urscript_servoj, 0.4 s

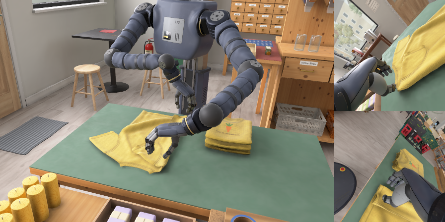R joints 57 -4 -87 97 65 -68 -15, 275 197 68, 4 -9 -100, -37 92 -10, 34, tips 14 22 125, 21 71 125, 4 71 125, -13 72 122, -27 74 109. L joints 51 51 -55 57 123 -59 -92, 627 344 67, 27 -21 -94, -33 90 -29, 33, tips 15 -23 124, 21 -71 125, 4 -71 126, -13 -71 122, -27 -74 109. Torso joints 697. Base. Camera 1229 832 583, -72 -55 -43, -62 78 3
servoj([0.9871, -0.0622, -1.5202, 1.7015, 1.1354, -1.1855, -0.2622]) # right
rq_move(165) # right
set_thumb([0.014, 0.022, 0.125]) # right
set_index([0.021, 0.071, 0.125]) # right
set_middle([0.004, 0.071, 0.125]) # right
set_ring([-0.013, 0.072, 0.122]) # right
set_little([-0.027, 0.074, 0.109]) # right
servoj([0.8892, 0.8823, -0.9601, 0.9929, 2.1523, -1.0238, -1.6065]) # left
rq_move(167) # left
set_thumb([0.015, -0.023, 0.124]) # left
set_index([0.021, -0.071, 0.125]) # left
set_middle([0.004, -0.071, 0.126]) # left
set_ring([-0.013, -0.071, 0.122]) # left
set_little([-0.027, -0.074, 0.109]) # left
set_torso([0.697])
set_base([0.000, 0.000, 0.0000])

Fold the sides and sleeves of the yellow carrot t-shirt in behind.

servoj([0.9763, 0.0669, -1.4942, 1.7899, 1.1690, -1.1596, -0.3176]) # right
rq_move(164) # right
set_thumb([0.015, 0.022, 0.125]) # right
set_index([0.021, 0.072, 0.125]) # right
servoj([0.9218, 0.8313, -1.0154, 1.1091, 2.0279, -0.9661, -1.4799]) # left
set_thumb([0.015, -0.023, 0.125]) # left
set_middle([0.004, -0.071, 0.125]) # left
set_little([-0.027, -0.073, 0.109]) # left
set_base([0.000, 0.000, 0.0001])
